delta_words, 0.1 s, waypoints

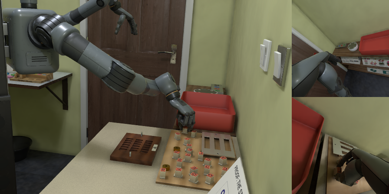R 195 470 1246, 1 100 -1, 76 -1 -65, 4, tips 16 33 123, 25 62 125, 6 44 66, -13 41 58. L -105 92 1685, 0 100 0, -83 0 -55, 96, tips 17 13 122, 29 -106 123, 6 -107 125, -18 -107 121. Camera 506, 1 26 97, 100 -5 0

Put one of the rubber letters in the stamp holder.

R up 27 tipaway 0 close 4t503515496i499486495m500501498r500500500 L down 1
